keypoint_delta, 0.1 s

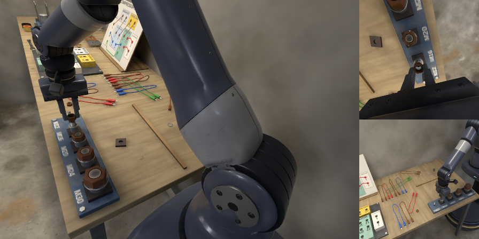R -284 396 496, 0 100 1, -82 0 -57, 23. Base. Camera 483, 9 59 80, 99 -15 0

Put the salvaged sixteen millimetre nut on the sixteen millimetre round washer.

R500504501478500486517500511 B500500500
